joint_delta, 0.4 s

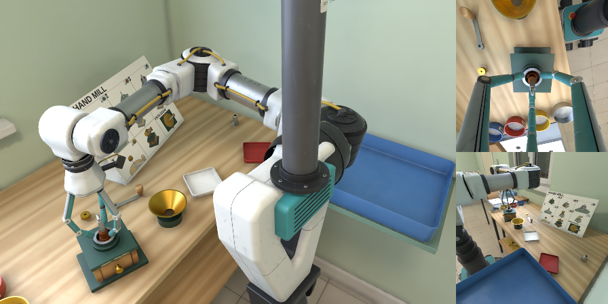R joints 101 3 -87 113 95 -91 -29, 421 173 129, 0 0 -100, -75 66 0, 40, tips 0 -26 200, 23 13 200, -22 13 200. Torso joints 254. Base. Camera -174 364 788, 54 -58 -61, -73 -68 0

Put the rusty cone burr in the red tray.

R492501491502488506501479t500509499i491495498m509494498 B500500500
